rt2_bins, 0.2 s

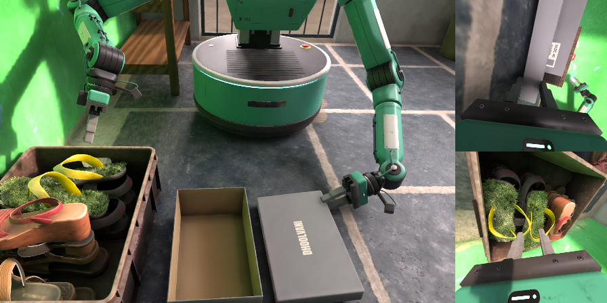R 592 -516 251, 55 -24 -80, 81 41 43, 32. L 633 149 44, 20 -91 -36, 6 -36 93, 36. Camera 1238 -175 709, -79 3 -61, 2 100 2

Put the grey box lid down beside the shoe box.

0 135 123 115 128 128 128 181 128 128 128 128 128 128 194
